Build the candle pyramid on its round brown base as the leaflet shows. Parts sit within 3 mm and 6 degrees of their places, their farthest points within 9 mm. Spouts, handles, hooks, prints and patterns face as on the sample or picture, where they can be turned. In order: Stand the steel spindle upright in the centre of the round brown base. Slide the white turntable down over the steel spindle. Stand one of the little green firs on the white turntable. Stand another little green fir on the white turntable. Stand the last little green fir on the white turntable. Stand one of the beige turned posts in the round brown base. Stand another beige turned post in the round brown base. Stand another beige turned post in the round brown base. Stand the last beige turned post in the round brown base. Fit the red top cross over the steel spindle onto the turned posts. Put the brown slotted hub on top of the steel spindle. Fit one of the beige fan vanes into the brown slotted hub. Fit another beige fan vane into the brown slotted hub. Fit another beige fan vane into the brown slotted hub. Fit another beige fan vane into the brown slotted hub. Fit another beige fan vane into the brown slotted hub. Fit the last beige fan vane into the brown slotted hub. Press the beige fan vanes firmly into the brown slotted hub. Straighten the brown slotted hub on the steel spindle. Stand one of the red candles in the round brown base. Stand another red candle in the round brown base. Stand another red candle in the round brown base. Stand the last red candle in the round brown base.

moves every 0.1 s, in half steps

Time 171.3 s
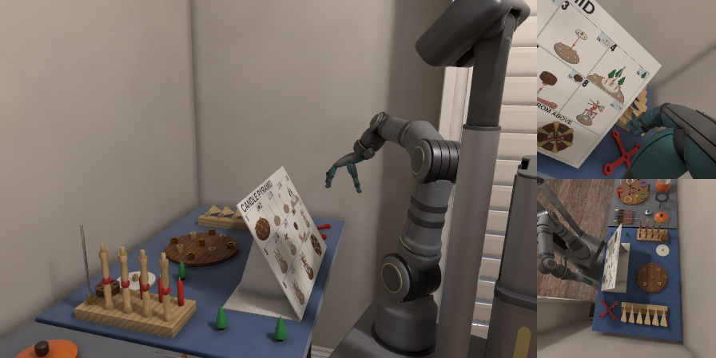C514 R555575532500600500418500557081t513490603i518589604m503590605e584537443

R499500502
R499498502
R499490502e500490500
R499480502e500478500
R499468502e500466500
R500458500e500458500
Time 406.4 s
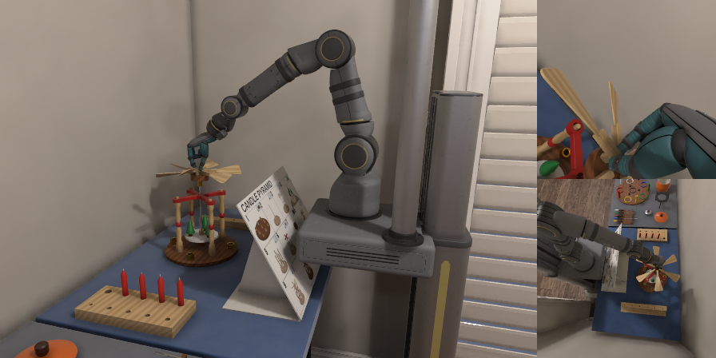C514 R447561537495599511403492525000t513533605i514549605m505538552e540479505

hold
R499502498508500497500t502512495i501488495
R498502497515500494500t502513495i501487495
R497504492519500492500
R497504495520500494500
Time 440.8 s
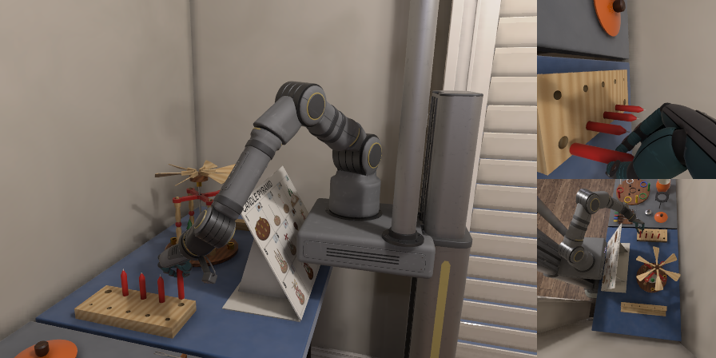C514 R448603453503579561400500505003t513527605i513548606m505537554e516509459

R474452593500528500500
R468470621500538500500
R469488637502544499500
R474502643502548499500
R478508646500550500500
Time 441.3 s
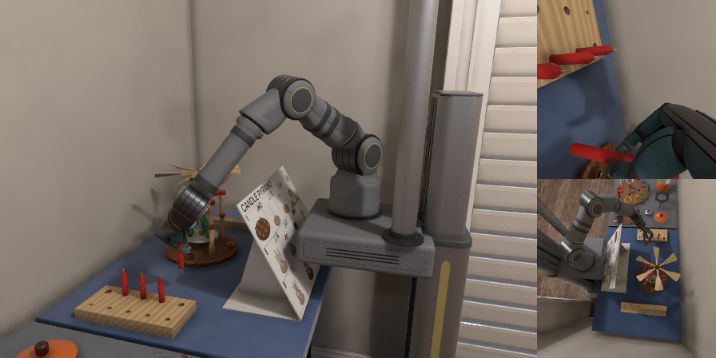C514 R442599482522579558407500536004t513527605i513548606m505538553e511506468

R482506645498550501500
R487506644498546501500
R492510634500538500500
R498518618500530500500
R502520585500520500500
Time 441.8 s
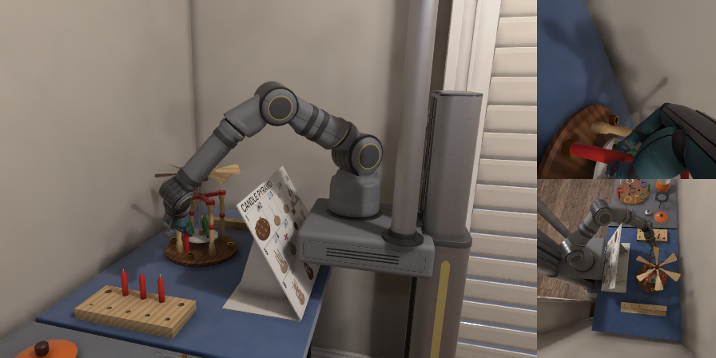C514 R440602511539579547423500563004t513527605i513548606m505538553e503510479

R504516555500512500500
R504510527
hold
hold
hold
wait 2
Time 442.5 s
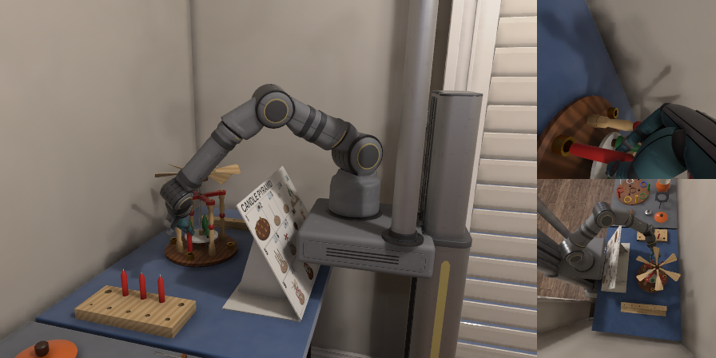C514 R441604516541579546425500566004t513527605i513548606m505538553e501512481

R501506502499500503500
R501512502501500504500
R501516502
R501516502
hold
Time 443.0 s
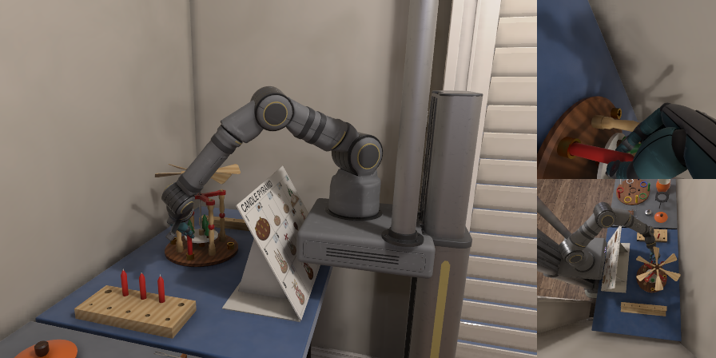C514 R441607516539579546425499566004t513527605i513548606m505538553e500513480

hold
Rt503510497
hold
hold
R498506501t502512496i502487495
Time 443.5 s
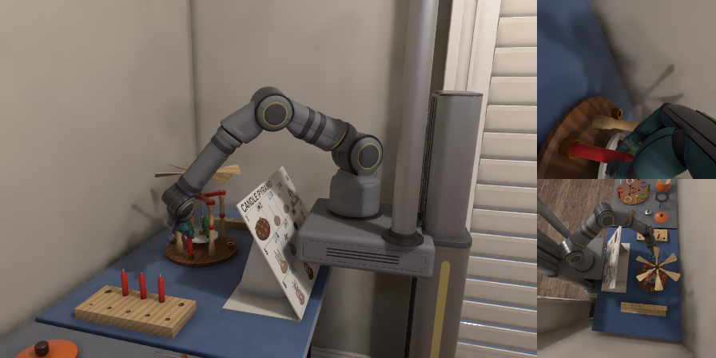C514 R441607516539580546425499566004t513527604i513548606m505538553e500514480

R498512501503500501500t503519493i504480491
R501518502t503523491i504477489
R501522502i505477489
R501522502
R501522502t505523491
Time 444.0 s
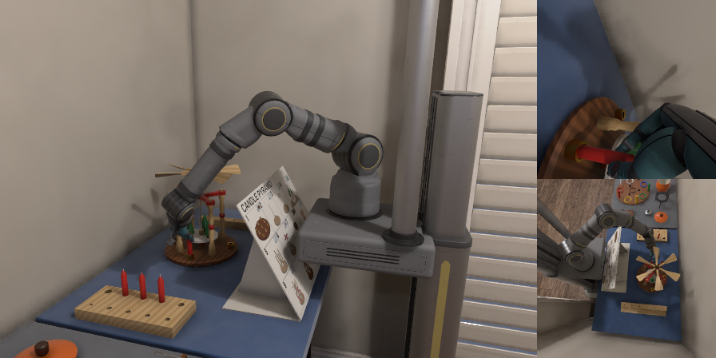C514 R441610516539579547425497566003t512528604i513548606m505538553e499516479

R501518502
hold
hold
R501504502t504518494i503482493
R501500502t502506498i501494498
R500500500t500499500i499500500
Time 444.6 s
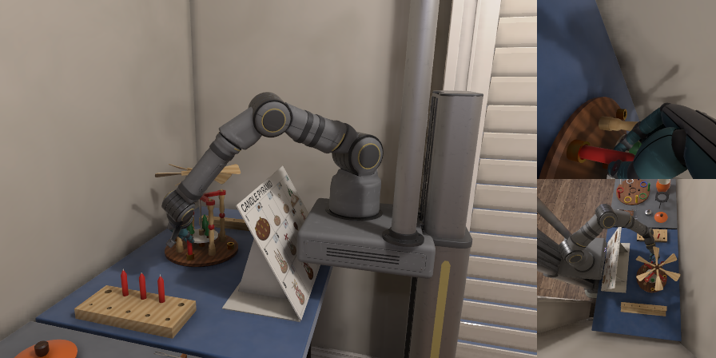C514 R441610516539579547425497566003t512528604i516549606m505538553e499517479

R500500500500500500500t499498500i497501499
Rt500498500i499501499
Rt500498500i500502500
Rt501495500i500507500m500500501
Rt501493500i500509500m500499504
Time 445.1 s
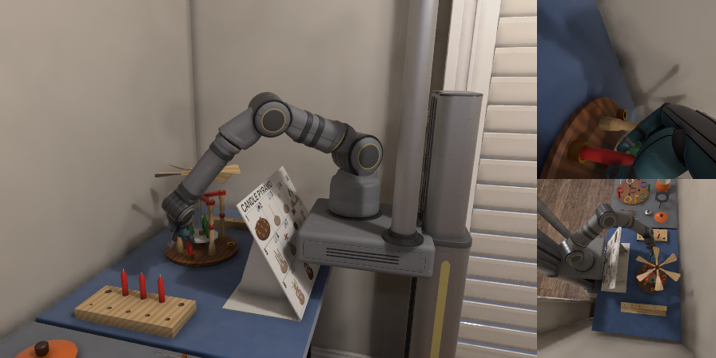C514 R441610515539579548425497566010t511523604i513554606m505538554e499517479

Rt501496500i499507499m500499503
Rm500499506
Ri500501500m500500505
Rm500500505
Ri500499500m500500502
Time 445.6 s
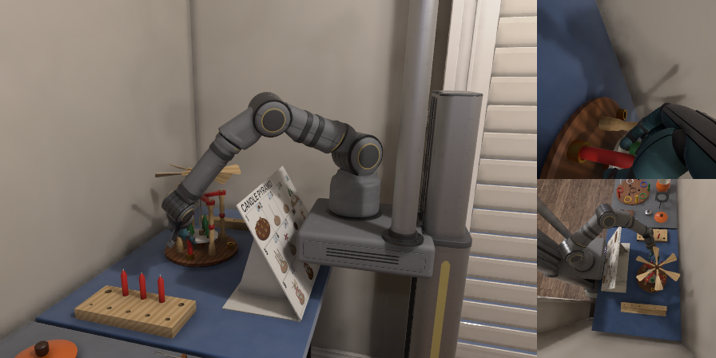C514 R441610516539579548425497566016t512520604i513559605m505536561e499517479

R496492498i500499500m500500502
R489476488
R480462467502496499500
R474456443503488498500
R475462413507474493500
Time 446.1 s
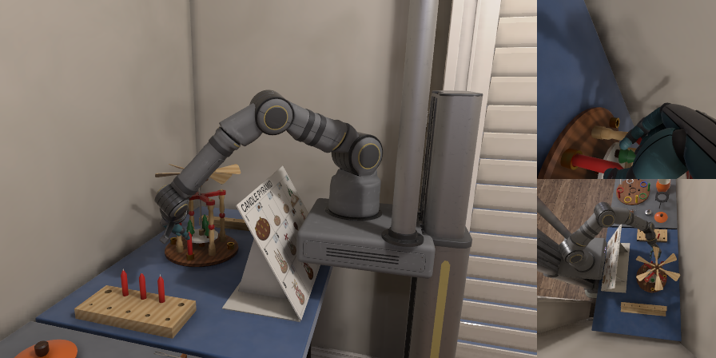C514 R437604508537578550422497563015t512520604i513559605m506536562e500515478

R479468384512462489500
R492476363518452488500
R505480354523444487500e531502443
R517484353524440489500
R526486357525438490500
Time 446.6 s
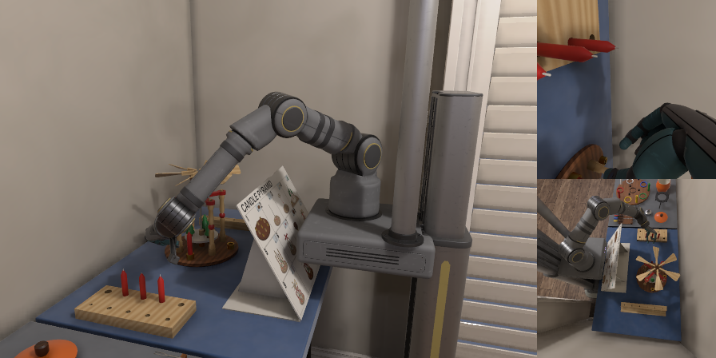C514 R436598478519565573403498526015t512520604i513559605m506536562e506515466

R530496359527438494500
R532510358527440496500
R523528371523446499500
R511550391520454501500
R498558429516468502500
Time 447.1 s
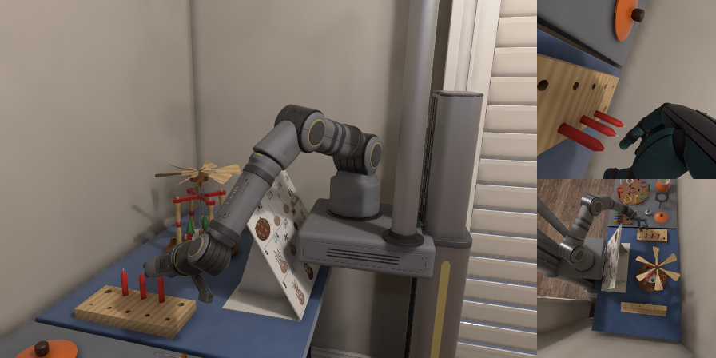C514 R440603449485549586401499483015t512520604i513559605m506536562e515521452

R491550470508480502500
R491532497503490501500
R494514506500494500500
hold
R499500503
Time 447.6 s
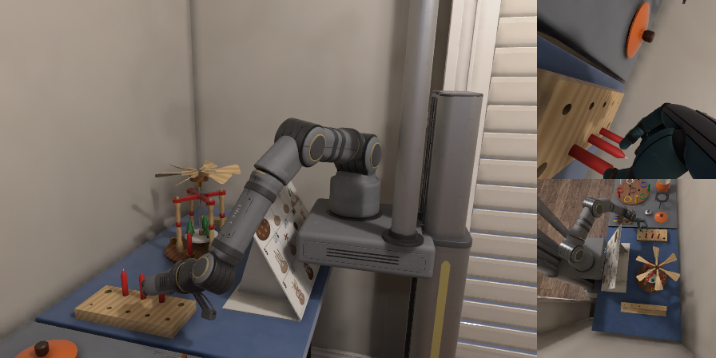C514 R438609446479547586403500476015t512520604i513559605m506536562e515528450

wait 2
R496510519
R493518536
R491522544
R491518537
R494512523
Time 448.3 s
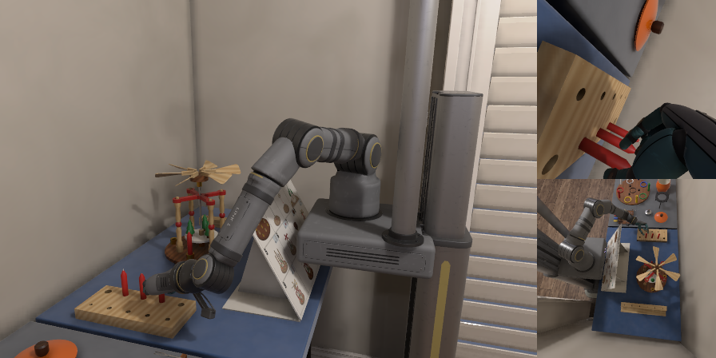C514 R437612453479547586403500476015t512520604i513559605m506536562e514529450

hold
hold
hold
Rt501502500i500497500
Rt501505500i500495500
Ri500495500
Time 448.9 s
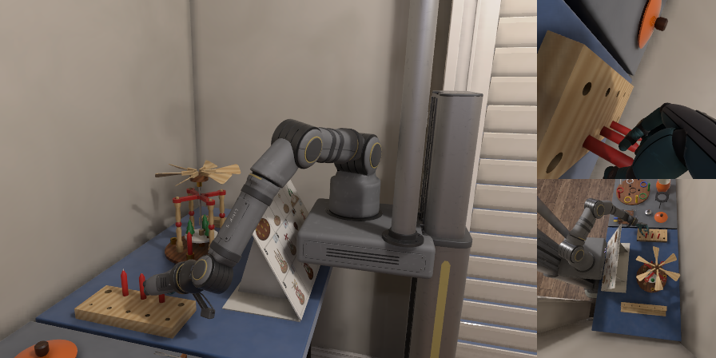C514 R437613454479547586403500476011t513523604i513556605m506536562e514529451

Rt500504500i500495500
Rt500504500i500495500
Ri501495500
Rt500504500i501494500
Rt499500500i500498500
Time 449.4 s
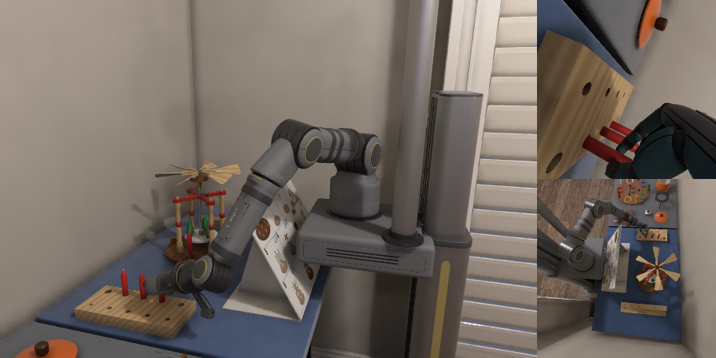C514 R437613454479547586403500476004t513526605i513550606m506536562e514529451

Rt500504499i500495498m500500499
Rt501509497i501491496m500500497
Rt501510497
Rt501511497i501491497m500500497
Rt501510497m500500497
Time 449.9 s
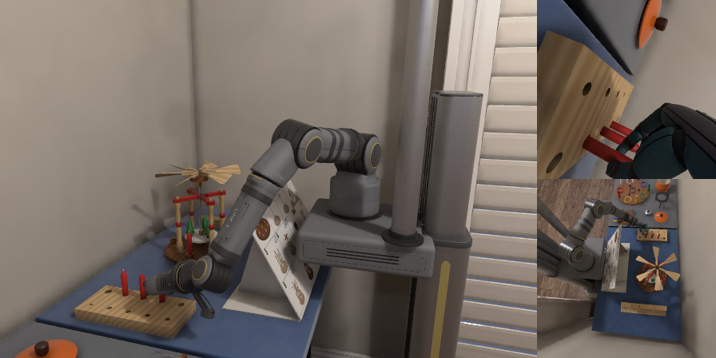C514 R437613454479547586403500476003t513527604i513549605m506537559e514529451

hold
Rm500500497
hold
R499496503
R499478503m500500498
R502458503500502500500
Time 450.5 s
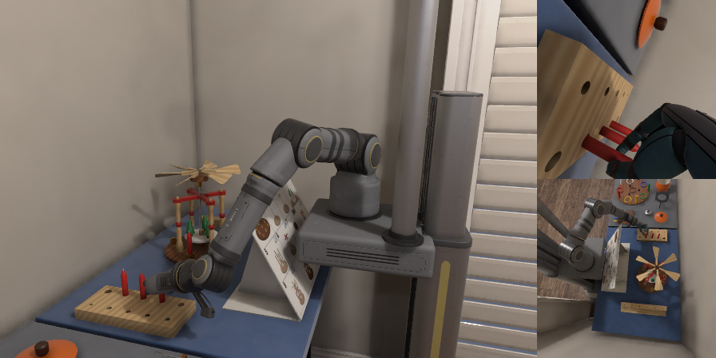C514 R437612454479547586403500476003t513528604i513549605m506537556e514528451

R510438510
R516430523500504500500m500501498
R514428553499512498500
R505432586499522498500
R485446617499534498500
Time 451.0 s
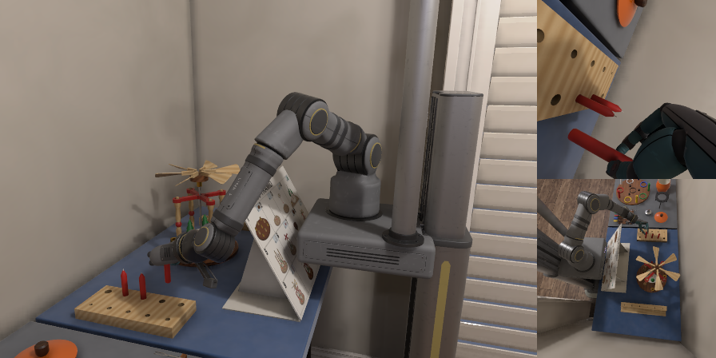C514 R439597462485548587401500483003t513528604i513549605m506538553e516514455

R465460634499542498500
R448476641498550497500
R439488642498552497500
R438498644499550498500
R439506645500546500500
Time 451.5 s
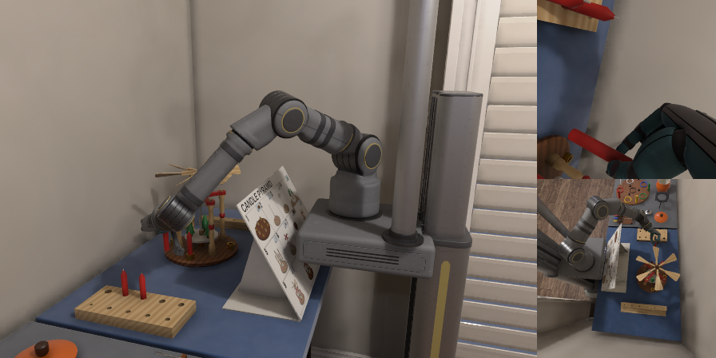C514 R429592493518549585402502520003t513528604i513549605m506538553e505517467

R444512646500542500500
R451518645500536500500
R461526645501524502500
R474532643501514502500
R492536634
